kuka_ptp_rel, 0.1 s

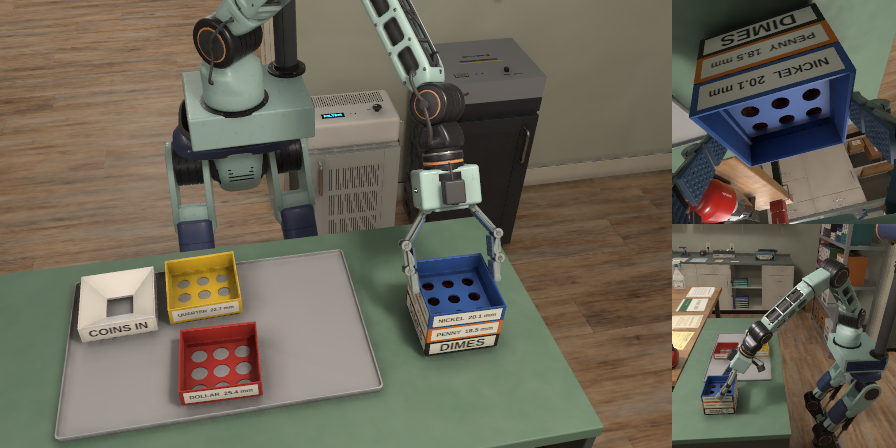R joints -44 40 -20 91 -13 23 46, 651 275 99, 55 0 -83, 6 100 3, 119. Torso joints 349. Base. Camera 1360 -93 864, -75 18 -64, 23 97 1

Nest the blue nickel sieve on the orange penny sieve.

PTP_REL {A1 0.07, A2 0.06, A3 0.06, A4 -0.01, A5 0.03, A6 -0.04, A7 -0.04}
GRIP(103.9)
